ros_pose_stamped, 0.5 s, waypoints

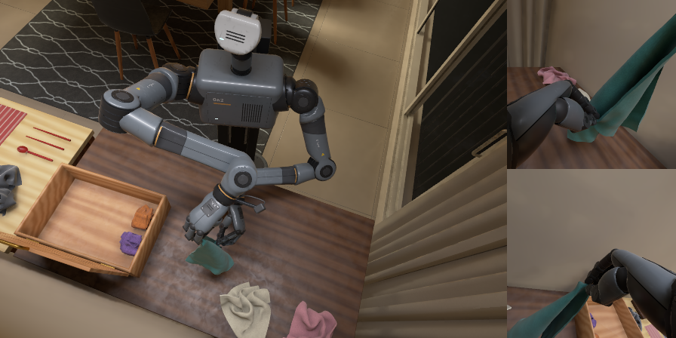R 613 -68 1207, 21 -20 -96, 68 -68 29, 0, tips 17 44 121, 24 57 124, 6 56 124, -13 52 121. L 569 -27 990, 60 -59 -54, -70 -71 1, 0, tips 14 -45 123, 24 -50 125, 6 -50 124, -13 -48 121. Base. Camera 836 20 2074, -45 4 -89, -5 100 8
right_pose: {position: {x: 0.6127, y: -0.0682, z: 1.2073}, orientation: {x: 0.914, y: 0.379, z: 0.059, w: 0.135}}
right_gripper: {position: 0.0000}
right_thumb: {thumb_x: 0.0165, thumb_y: 0.0437, thumb_z: 0.1207}
right_index: {index_x: 0.0244, index_y: 0.0573, index_z: 0.1243}
right_middle: {middle_x: 0.0056, middle_y: 0.0561, middle_z: 0.1240}
right_ring: {ring_x: -0.0130, ring_y: 0.0517, ring_z: 0.1208}
left_pose: {position: {x: 0.5686, y: -0.0271, z: 0.9899}, orientation: {x: 0.812, y: -0.330, z: 0.445, w: 0.185}}
left_gripper: {position: 0.0000}
left_thumb: {thumb_x: 0.0141, thumb_y: -0.0447, thumb_z: 0.1228}
left_index: {index_x: 0.0237, index_y: -0.0503, index_z: 0.1248}
left_middle: {middle_x: 0.0056, middle_y: -0.0504, middle_z: 0.1240}
left_ring: {ring_x: -0.0126, ring_y: -0.0476, ring_z: 0.1210}
base: {forward: 0.0000, left: 0.0000, turn_left: 0.000}

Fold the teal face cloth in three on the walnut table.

right_pose: {position: {x: 0.6150, y: -0.0699, z: 1.2070}, orientation: {x: 0.914, y: 0.379, z: 0.058, w: 0.133}}
right_thumb: {thumb_x: 0.0210, thumb_y: 0.0666, thumb_z: 0.1087}
right_index: {index_x: 0.0225, index_y: 0.0399, index_z: 0.1164}
right_middle: {middle_x: 0.0056, middle_y: 0.0476, middle_z: 0.1199}
right_ring: {ring_x: -0.0131, ring_y: 0.0521, ring_z: 0.1208}
left_pose: {position: {x: 0.5662, y: 0.0214, z: 1.0080}, orientation: {x: 0.795, y: -0.417, z: 0.392, w: 0.200}}
left_thumb: {thumb_x: 0.0213, thumb_y: -0.0746, thumb_z: 0.1069}
left_index: {index_x: 0.0219, index_y: -0.0295, index_z: 0.1153}
left_middle: {middle_x: 0.0056, middle_y: -0.0415, middle_z: 0.1191}
left_ring: {ring_x: -0.0131, ring_y: -0.0475, ring_z: 0.1211}
